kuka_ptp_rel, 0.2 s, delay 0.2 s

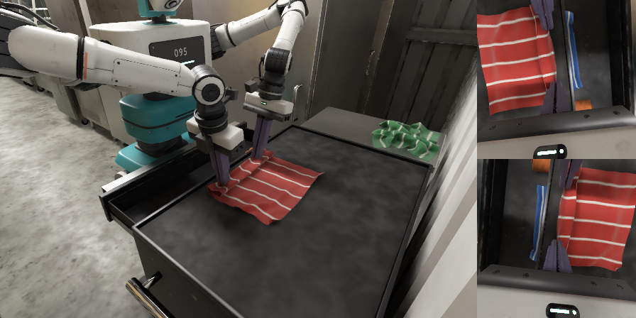R joints 116 40 -120 110 -66 63 -31, 413 -130 986, -5 21 -98, 100 0 -5, 2. L joints 116 21 -119 103 -61 58 -22, 413 24 987, -6 -21 -98, -100 0 6, 3. Torso joints 402. Base. Camera 780 -538 1382, -52 67 -53, 79 61 0

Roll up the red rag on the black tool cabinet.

R: PTP_REL {A1 -2.21, A2 -2.21, A3 1.45, A4 -7.13, A5 5.97, A6 6.26, A7 -3.95}
R: GRIP(5.5)
L: PTP_REL {A1 -3.11, A2 -1.55, A3 2.03, A4 -7.98, A5 6.05, A6 7.59, A7 -4.78}
L: GRIP(0.0)
